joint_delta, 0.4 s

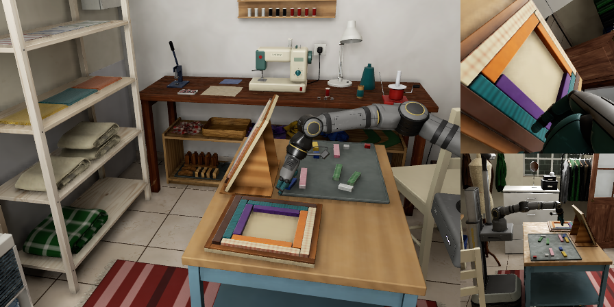R joints 33 70 72 60 -55 57 -54, 635 23 69, 21 -31 -93, 39 90 -21, 17, tips 13 19 104, 13 60 105, 6 37 62. Torso joints 468. Base. Camera 539 1178 702, 21 -89 -40, -98 -21 -3

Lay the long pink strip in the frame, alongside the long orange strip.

R598456471579528444669501t500500500i500500500m500500500 B500500500
